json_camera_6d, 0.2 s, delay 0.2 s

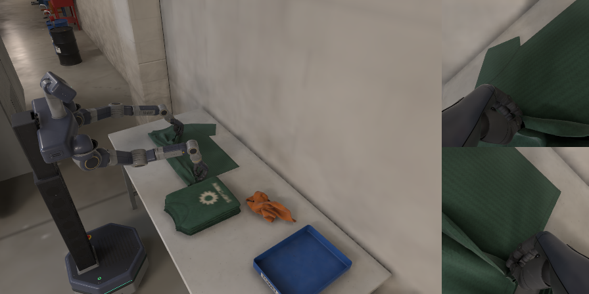R -147 179 1805, -34 87 37, 79 5 62, 0, tips 16 51 120, 24 54 125, 4 57 126, -12 53 122, -27 54 109. L -314 -90 2178, -11 85 52, -85 19 -49, 0, tips 17 -49 120, 22 -60 126, 4 -53 124, -12 -53 122, -28 -55 109. Base. Camera 1231, -1 -81 -59
{"right": {"position": [-0.147, 0.179, 1.805], "rotation": [-0.516, -0.499, 0.696, 0.785, 0.050, 0.617], "gripper": 0.000, "thumb": [0.016, 0.051, 0.120], "index": [0.024, 0.054, 0.125], "middle": [0.004, 0.057, 0.126], "ring": [-0.012, 0.053, 0.122], "little": [-0.027, 0.054, 0.109]}, "left": {"position": [-0.314, -0.090, 2.178], "rotation": [0.511, 0.499, -0.700, -0.852, 0.187, -0.489], "gripper": 0.000, "thumb": [0.017, -0.049, 0.120], "index": [0.022, -0.060, 0.126], "middle": [0.004, -0.053, 0.124], "ring": [-0.012, -0.053, 0.122], "little": [-0.028, -0.055, 0.109]}, "base": [0.000, 0.000, 0.000]}

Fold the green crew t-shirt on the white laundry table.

{"right": {"position": [-0.143, 0.177, 1.807], "rotation": [-0.516, -0.502, 0.695, 0.795, 0.023, 0.607], "gripper": 0.020, "thumb": [0.015, 0.027, 0.124], "index": [0.021, 0.065, 0.125], "middle": [0.004, 0.065, 0.125], "ring": [-0.012, 0.065, 0.121], "little": [-0.028, 0.067, 0.109]}, "left": {"position": [-0.310, -0.092, 2.179], "rotation": [0.511, 0.504, -0.696, -0.855, 0.214, -0.473], "gripper": 0.021, "thumb": [0.015, -0.028, 0.125], "index": [0.021, -0.064, 0.125], "middle": [0.004, -0.066, 0.125], "ring": [-0.012, -0.066, 0.122], "little": [-0.028, -0.067, 0.109]}, "base": [0.000, 0.000, 0.000]}
